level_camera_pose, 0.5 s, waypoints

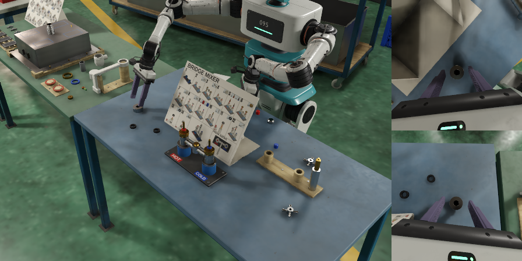R -282 1107 1692, -30 93 -19, -54 0 84, 73. L 196 1120 1618, -24 97 0, -4 -1 100, 73. Base. Camera 1168, 0 61 79, 100 0 0
R430777673470593481446500584073 L549780655476597500496499600073 B500500500

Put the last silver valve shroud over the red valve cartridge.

L549786654476597500496499600037
